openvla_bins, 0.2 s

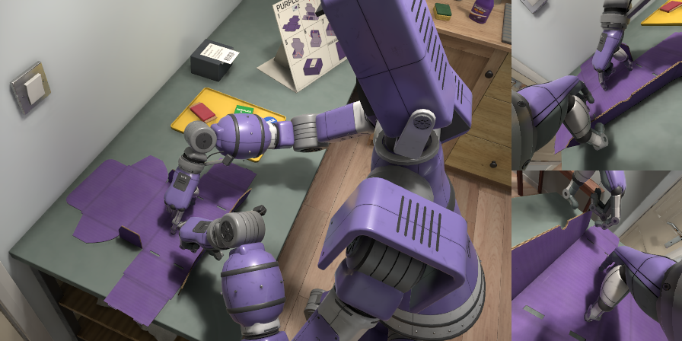R -185 120 1182, -10 65 75, -42 66 -63, 61, tips 8 -5 124, 13 98 125, 6 44 66, -10 42 59. L -130 182 1063, -11 64 76, 86 45 -25, 29, tips 16 -16 107, 16 -78 107, 6 -44 75, -10 -41 66. Base. Camera 994, 8 -66 -75

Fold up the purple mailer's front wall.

124 119 116 127 124 131 134 128 128 128 128 128 128 128 128 129 128 128 128 120 131 136 134 117 129 79 128 128 128 128 128 128 128 128 128 128 128 128 128 128 128
